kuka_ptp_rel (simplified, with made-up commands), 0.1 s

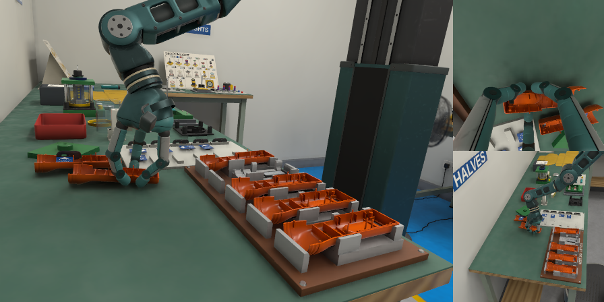R joints -5 32 32 23 -87 33, 493 75 14, 17 -2 -98, 80 -57 15, 36, tips 0 -14 153, 13 7 153, -44 25 153. Torso joints 839. Base. Camera 537 634 225, -35 -90 -27, -94 34 8

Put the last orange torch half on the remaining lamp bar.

GRIP(20.8)
SET_thumb({thumb_x 0.0, thumb_y 2.5, thumb_z -1.2})
SET_index({index_x -2.2, index_y -1.8, index_z -0.8})
SET_middle({middle_x 1.0, middle_y -1.1, middle_z -0.3})
